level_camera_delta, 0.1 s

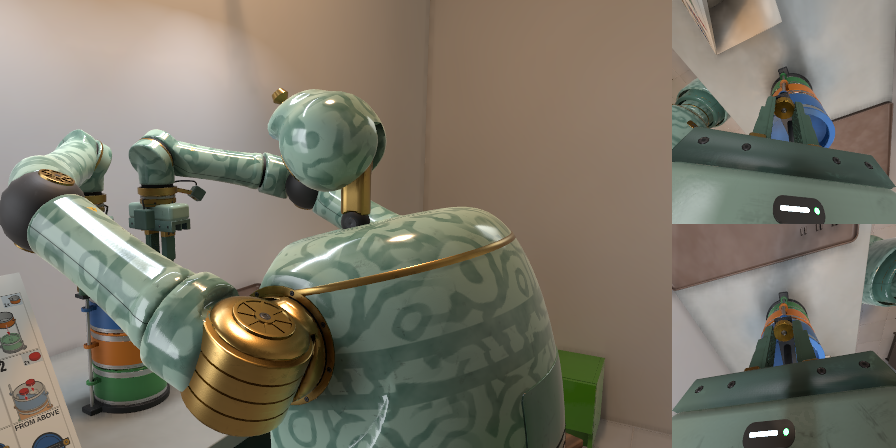R -323 235 1049, 2 100 1, 87 -1 -50, 25. L -410 239 924, -1 100 0, -37 0 93, 24. Base. Camera 462, 0 14 99, 100 -1 0

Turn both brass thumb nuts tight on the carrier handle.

R500501500500505500490 L500500500500501500492 B500500500
